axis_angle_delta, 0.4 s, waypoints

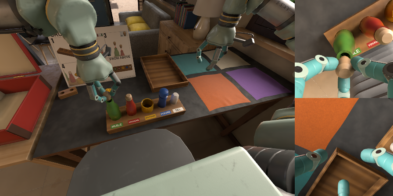R 438 -406 200, 0 0 -100, 0 100 0, 54, tips 0 -35 147, 30 18 147, -31 17 147. L 386 48 186, 0 0 -100, 0 -100 0, 20, tips 0 19 145, 15 -9 145, -15 -9 145. Base. Head -16 50. Camera 99 -23 474, 61 -18 -77, -28 -96 0

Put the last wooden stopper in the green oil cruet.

right position: 0.0 0.0 0.0; gripper: 5.4; thumb: 0.0 0.0 0.0; index: 0.1 0.0 0.0; middle: 0.0 0.0 0.0
left position: 0.0 0.1 -1.2; gripper: 0.5; thumb: 0.0 -1.2 -0.6; index: -1.3 1.0 -0.8; middle: 1.4 0.8 -0.8
base: 0.0 0.0 0.0
